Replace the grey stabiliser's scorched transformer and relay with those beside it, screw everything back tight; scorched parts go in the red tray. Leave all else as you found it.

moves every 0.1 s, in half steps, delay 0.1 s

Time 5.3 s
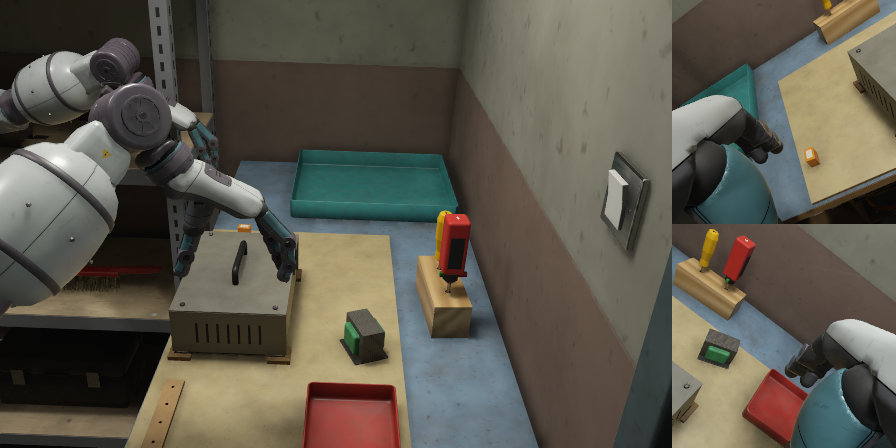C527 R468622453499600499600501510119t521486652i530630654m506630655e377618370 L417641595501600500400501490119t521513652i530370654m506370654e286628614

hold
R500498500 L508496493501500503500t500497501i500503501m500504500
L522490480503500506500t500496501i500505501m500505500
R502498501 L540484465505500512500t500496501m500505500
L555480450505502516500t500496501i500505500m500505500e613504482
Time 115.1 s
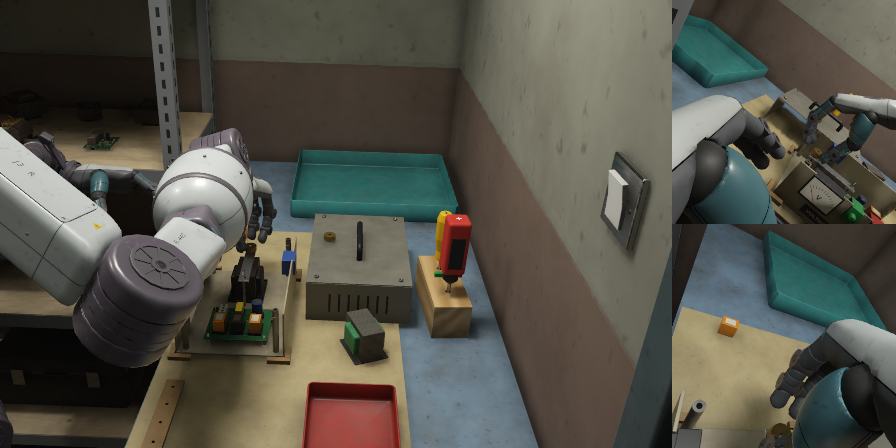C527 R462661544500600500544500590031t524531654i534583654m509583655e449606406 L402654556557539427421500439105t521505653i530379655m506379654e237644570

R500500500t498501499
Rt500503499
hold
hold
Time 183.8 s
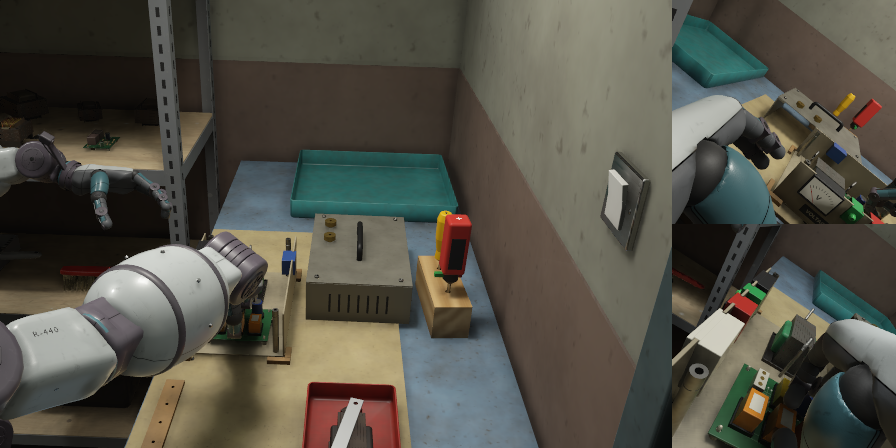C527 R462675495500599516505484599012t524535633i526578635m509555579e417600361 L402654556557539427421500439105t521505653i530379655m506379654e237644570

Rt500499500i500501500
hold
Rt500498500i500502500
Rt500498500
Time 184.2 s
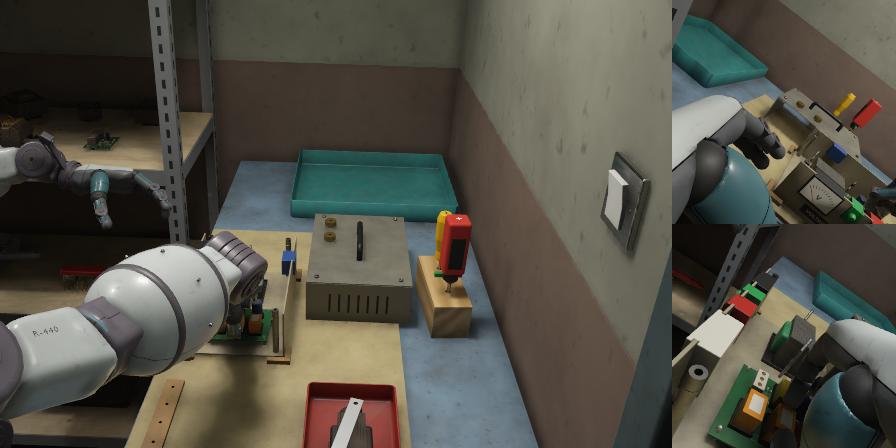C527 R462675495500599516505484599013t524534634i526579635m509555579e417600361 L402654556557539427421500439105t521505653i530379655m506379654e237644570

R500496500t500495500i499505500m500500501
R500490500t500503500i500498500m500499514
R500488500t500505500i501495500
R500490500496498500500t500505500i501495500
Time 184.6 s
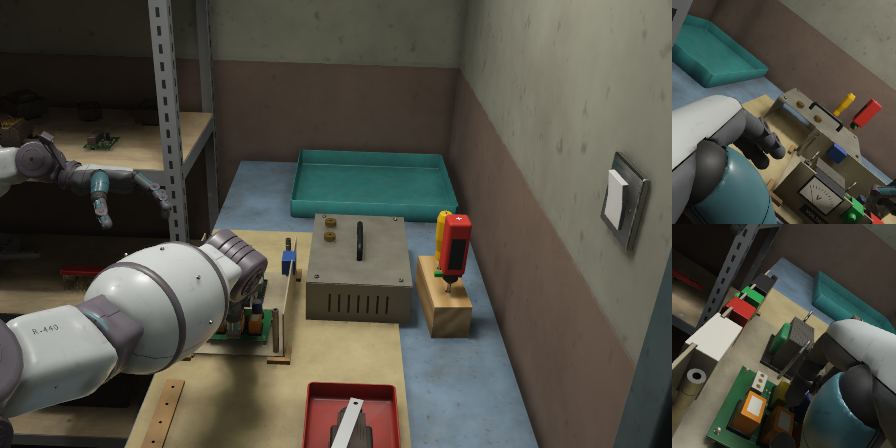C527 R462674495500599516505484599015t524532634i526581636m509554586e417599361 L402654556557539427421500439105t521505653i530379655m506379654e237644570

R502494501491496500500t500504500i501495500
R502496501488496500500i500495500
R499500502487496499500i500495500
R502498501489496499500t500503500i501495500
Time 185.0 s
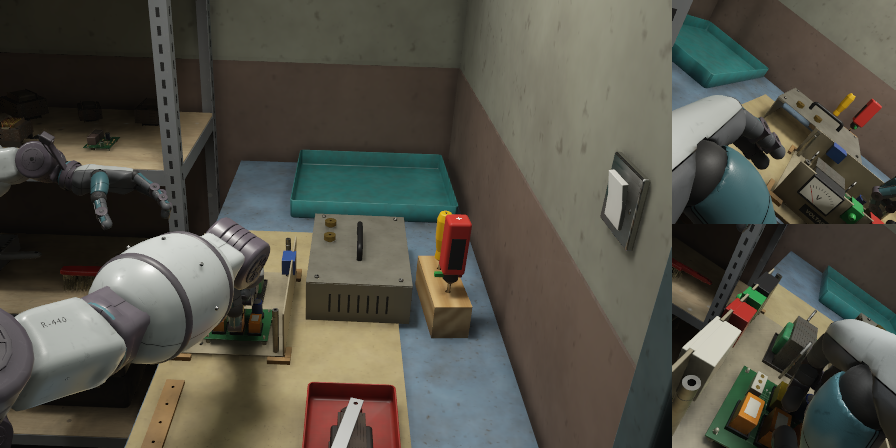C527 R462673494500600509502491600006t524538634i527574636m509554593e419599362 L402654556557539427421500439105t521505653i530379655m506379654e237644570

R502498501493498501500t500504500i501495500
R500500500t500505500i501495500
Rt500505500i500495500
Rt500505500
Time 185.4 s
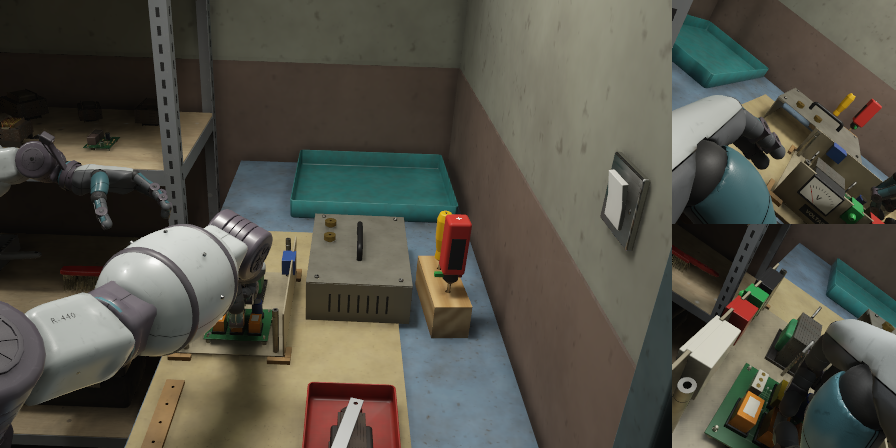C527 R463672494500600505501495600000t524541634i528568636m509554593e421600364 L402654556557539427421500439105t521505653i530379655m506379654e237644570

Rt500505499
R500502500t500505499
R500504500t500505500
R500506500t500505500
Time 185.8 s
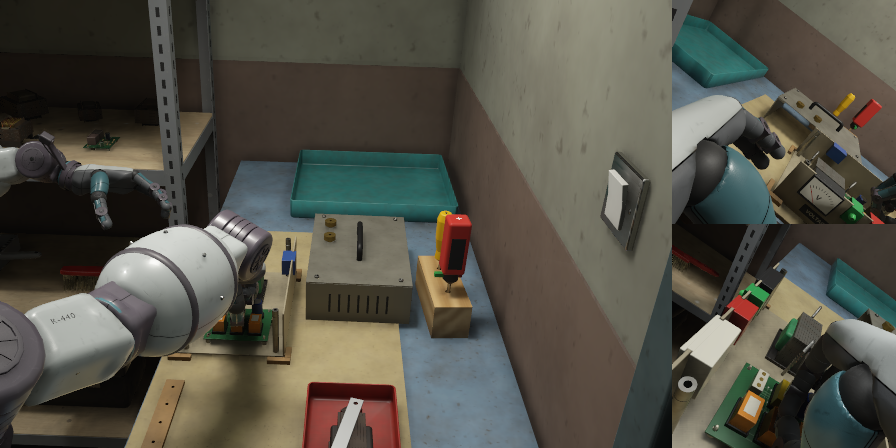C527 R463673494500600505501495600000t524547633i528565636m509554593e421600364 L402654556557539427421500439105t521505653i530379655m506379654e237644570

R500508500t500502499i500497499
R500510500m500500497
R500512500t501504497i501494497m500500496
R498514499t502512493i503488493
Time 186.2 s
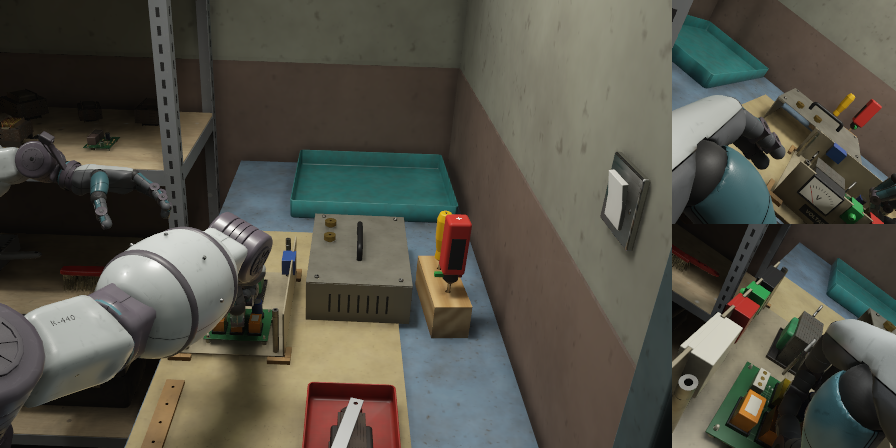C527 R463674494500600505501495600000t524548633i528565635m509554591e421601364 L402654556557539427421500439105t521505653i530379655m506379654e237644570

R499518497t503519489i504483489m500500496
R499520497t503519489i504483489m500500496
R499522497m500500496
R501526498m500500496
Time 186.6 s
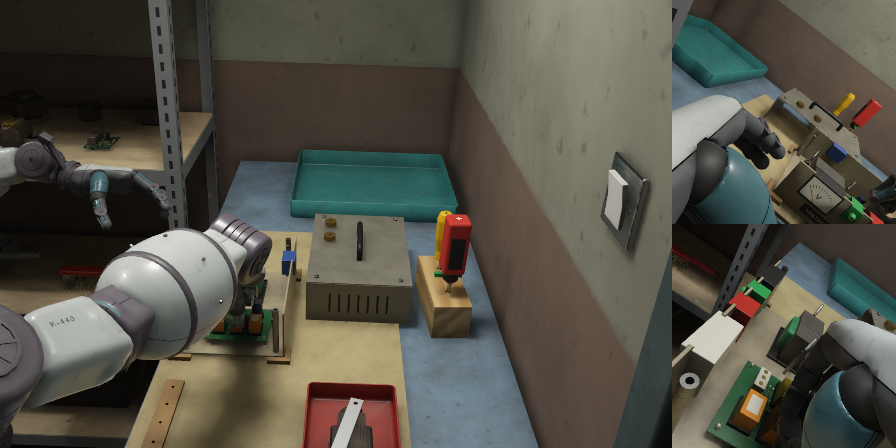C527 R463674494500600505501495600000t524550632i528564633m509554586e421601365 L402654556557539427421500439105t521505653i530379655m506379654e237644570

Rm500500496
Rm500500496
Rm500500496
Rm500501497
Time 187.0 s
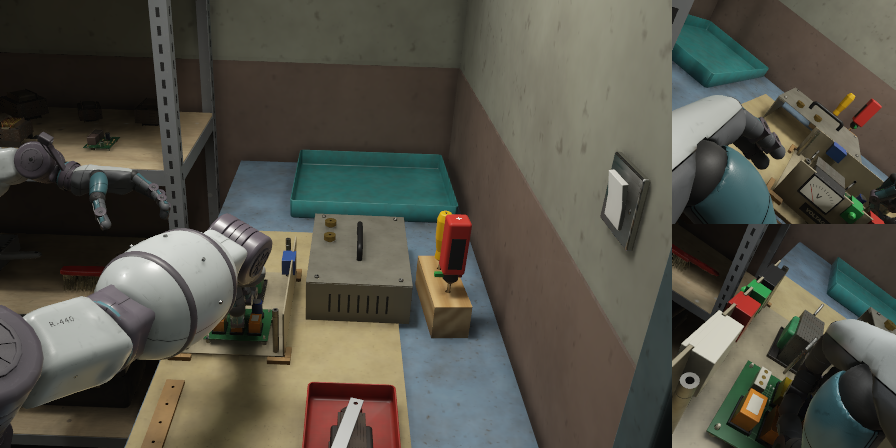C527 R463674494500600505501495600000t524549632i528564633m509555581e421601365 L402654556557539427421500439105t521505653i530379655m506379654e237644570

hold
Rm500501499
L506498501
L508498502
hold
